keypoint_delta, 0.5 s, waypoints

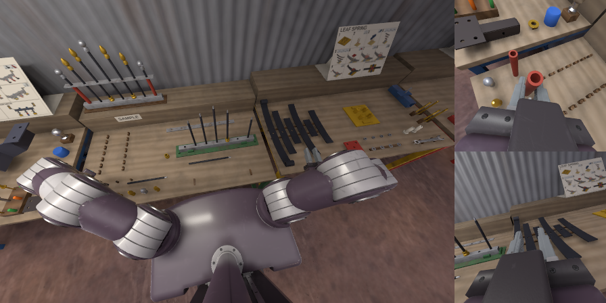R 417 671 375, -4 0 100, 100 -1 4, 32. L -753 775 271, -68 67 31, 42 0 91, 22. Base. Camera 907, 0 87 48, 100 0 0

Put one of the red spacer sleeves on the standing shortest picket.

R501500500500501500500501500 L607343497498501489515501531 B500500500
